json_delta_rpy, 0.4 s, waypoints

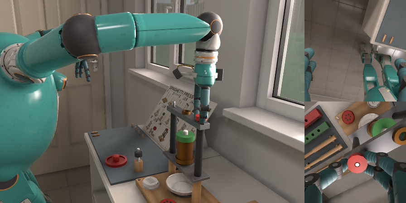R 380 -631 302, 0 0 -100, 64 77 0, 20, tips 0 -17 145, 12 21 146, -12 18 146. L 358 234 287, 0 0 -100, 0 -100 0, 126, tips 0 75 145, 12 -74 147, -12 -74 147. Base. Camera -100 -1084 521, 55 79 -27, 82 -57 1

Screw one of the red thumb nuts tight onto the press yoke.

{"right": {"position": {"x": -3.1, "y": 1.8, "z": 0.0}, "rotation": {"roll": -0.1, "pitch": 0.4, "yaw": -45.2}, "grip": 0.04, "thumb": {"thumb_x": 0.0, "thumb_y": 27.9, "thumb_z": -14.9}, "index": {"index_x": 0.0, "index_y": -23.4, "index_z": -8.8}, "middle": {"middle_x": 0.0, "middle_y": -21.1, "middle_z": -9.0}}, "left": {"position": {"x": -0.6, "y": 0.2, "z": 0.1}}, "base": {"forward": 0.1, "left": 0.0, "turn_left": 0.0}}
